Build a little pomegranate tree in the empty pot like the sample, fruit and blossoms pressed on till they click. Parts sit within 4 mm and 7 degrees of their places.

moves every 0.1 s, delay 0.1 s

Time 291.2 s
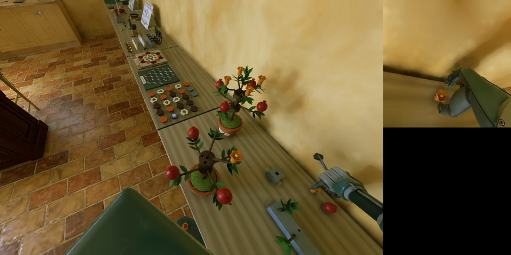C552 R658677295499600500600501503050t515514624i523580626m506580625r490540566l479539559e613580229

Rt500505500i500497500m500497500
R498504499t499499500i500499500m501500500
R498513499
R497518498m500501500
R498518499500500499500t500499500
R499514499
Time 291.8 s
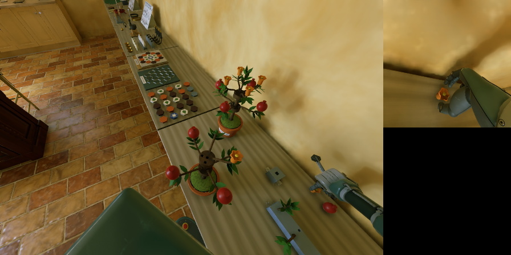C552 R657682295499600500600501503048t515515624i523578626m507579625r490540566l479539559e612583230

R498510499
R499505499
hold
hold
hold
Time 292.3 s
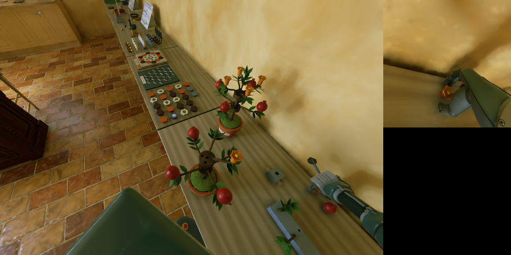C552 R658687295500600500600500503049t515515624i523578626m506579625r490540566l479539559e610586232

Rt500503500i500497500m500497500
Rt500505500i500495500m500495500
Rt500505500i500495500m500495500
Rt500504500i500494500m500495500
Rt500504500i500494500m500495500
Rt500504500i500494500m500495500
